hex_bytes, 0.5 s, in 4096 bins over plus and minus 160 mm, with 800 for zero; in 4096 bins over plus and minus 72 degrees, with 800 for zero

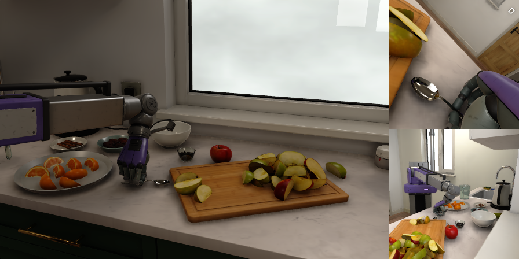R -154 475 923, 0 100 2, -16 2 -99, 0, tips 18 38 103, 19 56 103, 7 34 79, -8 30 71, -18 31 64. Camera 470, 0 32 95, 100 0 0

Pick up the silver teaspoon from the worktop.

8167E47438218247E3FFF8008487E880C7BE7E78027F37B88047EF7CA8067FD7B4
